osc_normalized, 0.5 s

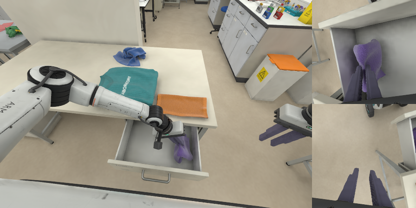R 365 -397 922, 5 0 -100, 43 90 3, 28. L 379 -90 773, 0 -49 -87, 1 87 -49, 10. Base. Head 6 52. Camera 145 7 1365, 62 6 -78, 10 -100 0

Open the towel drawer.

[0.000, 0.000, 0.000, 0.000, 0.000, 0.000, 0.57, 0.014, 0.139, -0.122, -0.118, 0.008, -0.001, 0.91, 0.000, 0.000, 0.000, 0.000, 0.000]
